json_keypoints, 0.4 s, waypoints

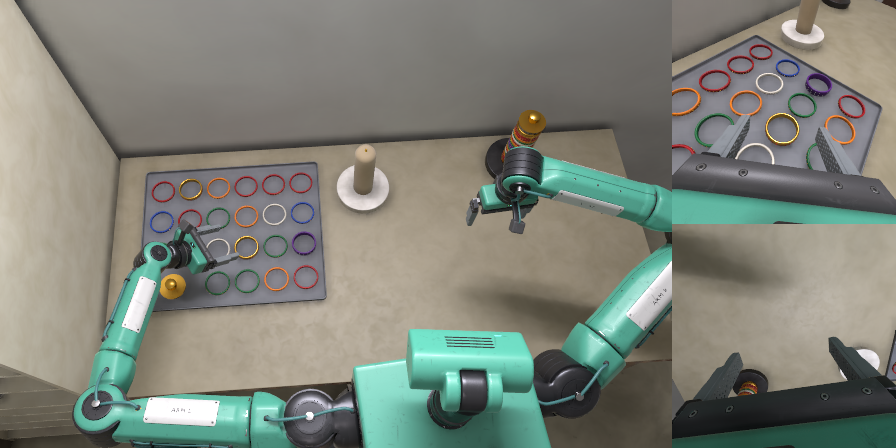R 451 -217 1072, 0 0 -100, 0 100 0, 110. L 569 421 863, 35 -74 -58, -90 -43 0, 84. Base. Camera -56 220 2281, 41 -6 -91, -15 -99 0
{"right": {"points": [451.1, -216.5, 1191.6, 450.9, -281.6, 1071.7, 450.9, -151.6, 1071.6]}, "left": {"points": [526.4, 509.5, 932.5, 521.9, 398.9, 862.9, 615.7, 443.7, 863.3]}, "base": [0.0, 0.0, 0.000]}

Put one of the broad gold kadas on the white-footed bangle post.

{"right": {"points": [451.2, -216.7, 1191.5, 451.0, -281.7, 1071.5, 451.1, -151.7, 1071.5]}, "left": {"points": [540.9, 465.5, 870.3, 536.5, 355.0, 800.6, 630.3, 399.8, 801.2]}, "base": [-0.1, -0.1, 0.000]}
